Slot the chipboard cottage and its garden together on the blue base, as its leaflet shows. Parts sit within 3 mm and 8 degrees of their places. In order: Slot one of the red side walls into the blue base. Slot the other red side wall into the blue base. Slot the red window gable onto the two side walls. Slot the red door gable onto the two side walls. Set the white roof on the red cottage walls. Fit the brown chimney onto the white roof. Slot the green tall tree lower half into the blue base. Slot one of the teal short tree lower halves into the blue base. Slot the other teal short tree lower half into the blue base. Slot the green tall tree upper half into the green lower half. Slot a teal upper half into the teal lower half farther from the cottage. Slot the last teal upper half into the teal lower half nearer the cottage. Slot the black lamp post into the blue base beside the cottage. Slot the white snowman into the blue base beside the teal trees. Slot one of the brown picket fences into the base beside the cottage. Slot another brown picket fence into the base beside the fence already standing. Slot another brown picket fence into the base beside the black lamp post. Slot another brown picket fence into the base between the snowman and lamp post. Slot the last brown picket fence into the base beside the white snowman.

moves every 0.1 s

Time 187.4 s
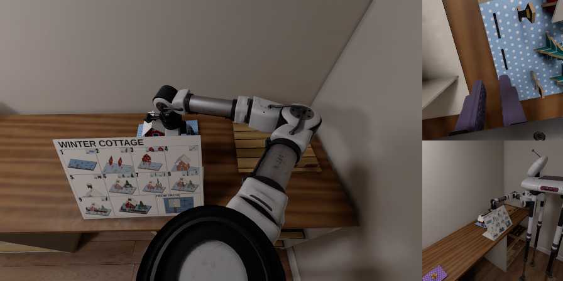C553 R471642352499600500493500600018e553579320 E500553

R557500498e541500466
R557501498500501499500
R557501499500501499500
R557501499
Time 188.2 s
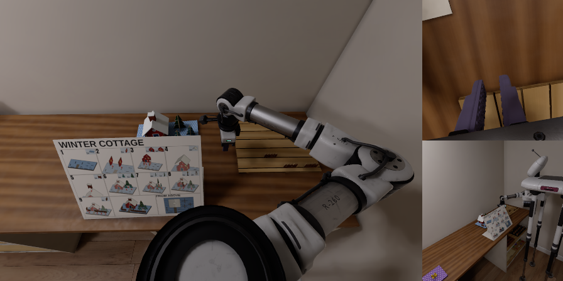C553 R519644350499600500497500600018e581578288 E500553

R557501499500501499500
R557502499500501499500
R556502499
R556503498500501500500
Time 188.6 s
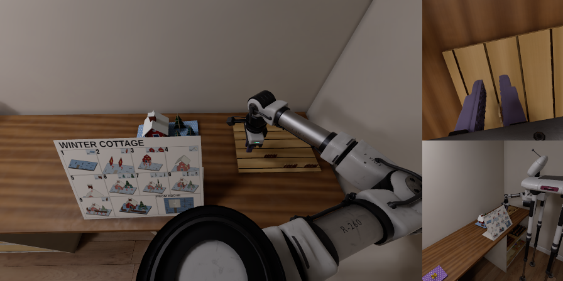C553 R542645349500600500498500600018e587576273 E500553

R555504498e507503474
R549505498500501500500
R540506499
R529507499500501499500
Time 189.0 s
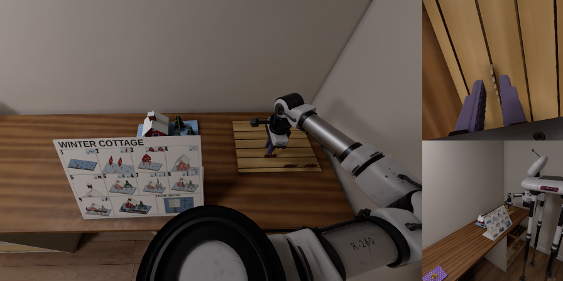C553 R561646349499600500499500600018e589577264 E500553

R519508499
R509505500
hold
hold
R500500500
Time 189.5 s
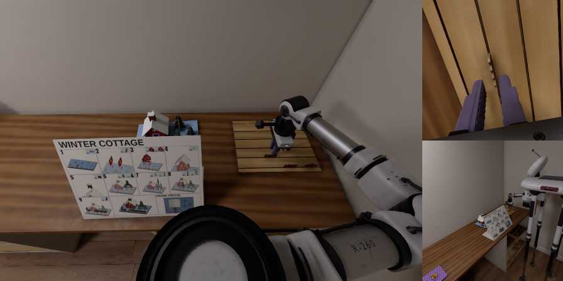C553 R565648348500600500499500600018e589577263 E500553

R500501500
R500506501
R500512501
R500517500
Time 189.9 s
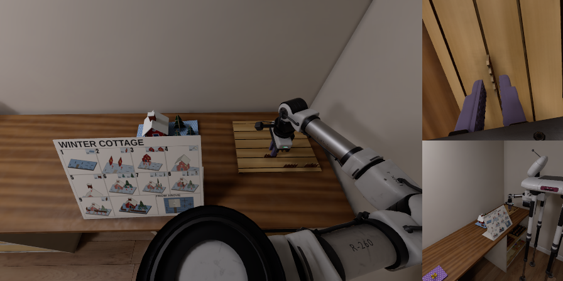C553 R565651349500600500499500600018e589579263 E500553

R500517500
R500513500
R500507500
R500503500
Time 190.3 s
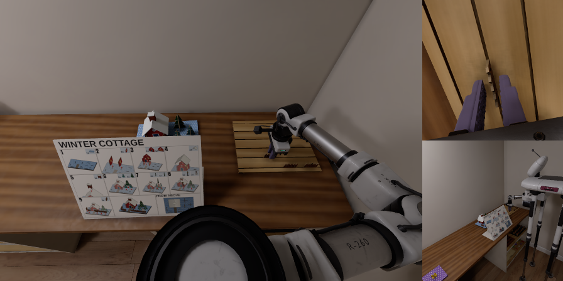C553 R565656349500600500499500600018e589581263 E500553

R500501500
R500500500500501500482
R500500500
hold
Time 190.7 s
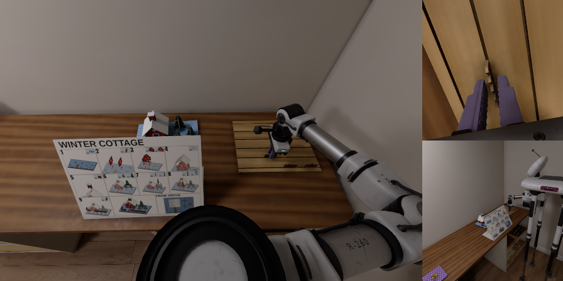C553 R565656349500600500500500600006e589581263 E500553

hold
hold
hold
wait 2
R500490500
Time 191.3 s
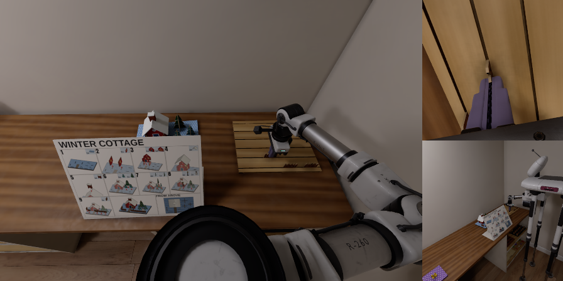C553 R565656349500600500500500600002e589581263 E500553

R497480500
R483475501500499500500
R467477502
R454484503499499500500e496496519
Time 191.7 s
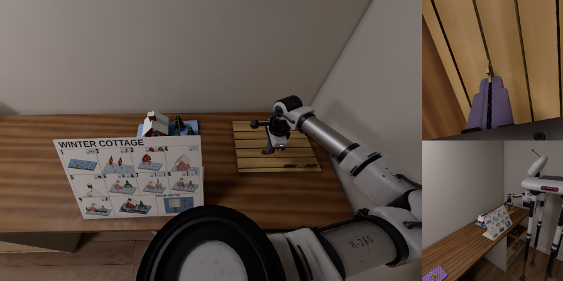C553 R558647349500600500499500600002e589577265 E500553

R448490503500499500500
R445496504500498501500
R445498504
R444500503500499500500
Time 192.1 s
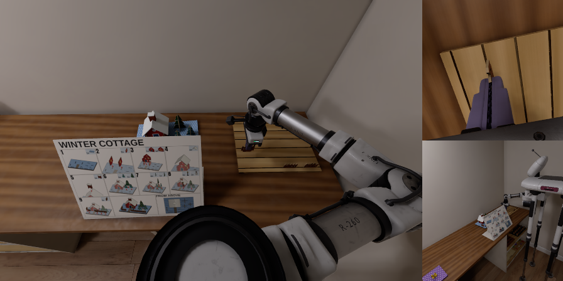C553 R536645351500600500497500600002e586577276 E500553

R444501503500499500500
R444502503500498500500e482508537
R444503503e480509537
R444503504
